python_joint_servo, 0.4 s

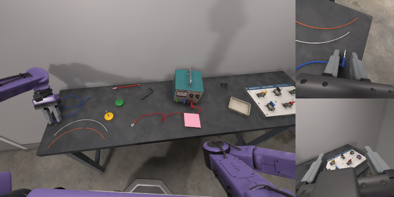R joints 40 -6 -104 141 -7 113 86, 348 -591 1122, 89 -46 -7, -44 -89 13, 94. L joints 109 59 38 69 -13 -120 57, 411 474 868, -58 -20 -79, -33 94 0, 28. Torso joints 738. Base. Camera 124 3 1446, 60 3 -80, 4 -100 0
right.servo_j([0.692, -0.096, -1.808, 2.461, -0.118, 1.964, 1.498])
right.gripper.move(0.094)
left.servo_j([1.894, 1.026, 0.657, 1.202, -0.226, -2.101, 0.998])
left.gripper.move(0.028)
torso.move(0.738)
base.move(0.000, 0.000, 0.000)

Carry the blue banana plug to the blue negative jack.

right.servo_j([0.692, -0.096, -1.809, 2.461, -0.119, 1.965, 1.499])
left.servo_j([1.900, 1.029, 0.655, 1.207, -0.226, -2.103, 1.002])
left.gripper.move(0.023)
